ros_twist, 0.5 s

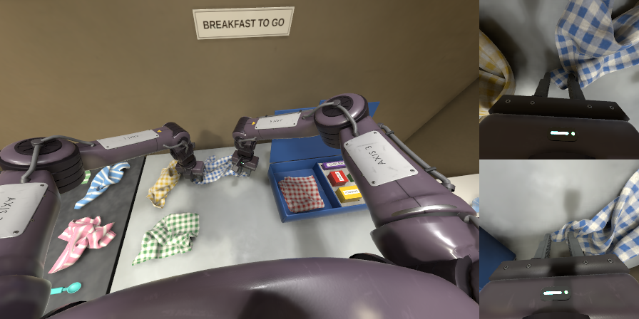R 552 -93 14, 0 0 -100, 50 87 0, 33. L 544 135 15, -1 -5 -100, -26 -96 6, 34. Base. Head -8 52. Camera 131 -10 668, 61 -9 -79, -14 -99 0

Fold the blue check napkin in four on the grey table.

right_twist: {linear: {x: 0.000, y: 0.001, z: -0.002}, angular: {x: 0.00, y: 0.00, z: 0.00}}
right_gripper: {position: 0.033}
left_twist: {linear: {x: 0.000, y: -0.001, z: -0.003}, angular: {x: 0.08, y: -0.03, z: 0.01}}
left_gripper: {position: 0.034}
cmd_vel: {linear: {x: 0.000, y: 0.000}, angular: {z: 0.000}}
head: {pan: 0.00, tilt: 0.00}
